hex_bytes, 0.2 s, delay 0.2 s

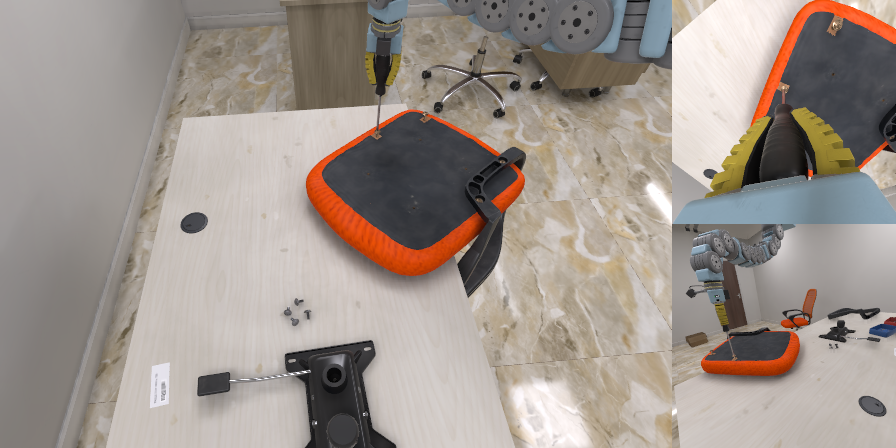R 106 602 947, -1 100 0, 99 1 -16, 18. Base. Camera 854, -1 78 63, 100 2 0

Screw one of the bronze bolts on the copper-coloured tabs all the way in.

7EF8067FA800800800F3C800800800
